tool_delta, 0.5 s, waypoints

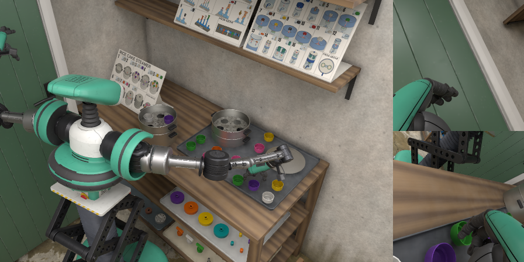R 265 1188 1123, 1 98 21, -100 -1 9, 42, tips 15 8 125, 15 85 126, 6 44 74, -10 40 66, -21 39 59. L -771 670 1412, 9 62 78, 20 75 -63, 96, tips 15 12 123, 21 -106 124, 4 -106 125, -13 -107 122, -28 -104 102. Base. Camera 2052, 0 63 78, 100 0 0

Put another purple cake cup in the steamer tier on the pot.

R505498531500501497499t500500500i500500500m500500500r500500499l500500500 L500500500 B500500500
